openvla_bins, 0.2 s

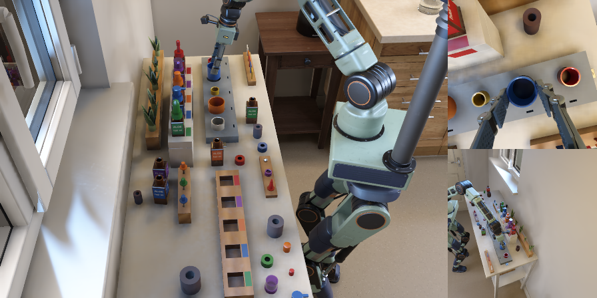R -35 -327 1742, -26 70 66, -6 -69 72, 52. Base. Camera 1067, 0 -72 -69

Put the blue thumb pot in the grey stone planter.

127 130 130 128 128 128 89 128 128 128
